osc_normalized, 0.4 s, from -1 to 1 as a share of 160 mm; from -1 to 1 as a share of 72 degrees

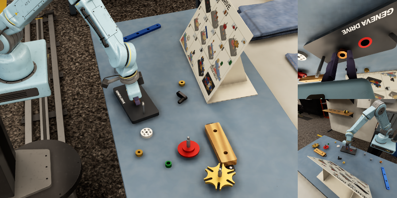R 501 -332 40, 15 0 -99, 0 100 0, 22. Camera 377 -1511 1064, 11 74 -66, 98 -21 -7

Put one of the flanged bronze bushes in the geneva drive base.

[-0.004, -0.001, -0.016, 0.002, 0.037, 0.001, 1.00]
